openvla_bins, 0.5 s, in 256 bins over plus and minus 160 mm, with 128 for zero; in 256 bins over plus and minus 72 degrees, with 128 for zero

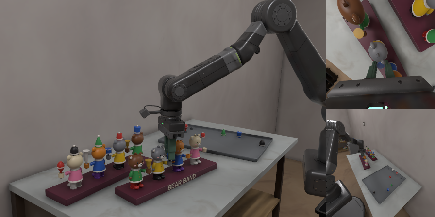R 21 151 1017, -2 98 20, -35 -20 91, 21. Base. Camera 458, 2 -98 -21

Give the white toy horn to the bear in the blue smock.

128 128 128 128 128 128 84 128 128 128
